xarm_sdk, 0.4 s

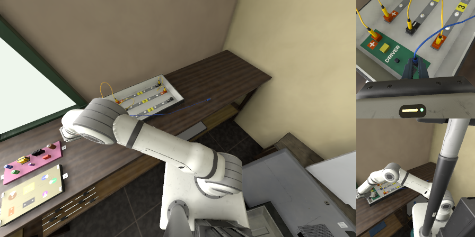R 346 593 39, 65 -19 -74, -28 -96 0, 11. Camera -8 152 686, 53 2 -85, 4 -100 0
arm.set_servo_cartesian([345.8, 593.0, 39.0, 179.9, -42.6, -16.2])
arm.set_gripper_position(82)

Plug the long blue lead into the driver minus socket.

arm.set_servo_cartesian([345.8, 593.2, 24.3, 179.6, -42.1, -16.0])
arm.set_gripper_position(2)
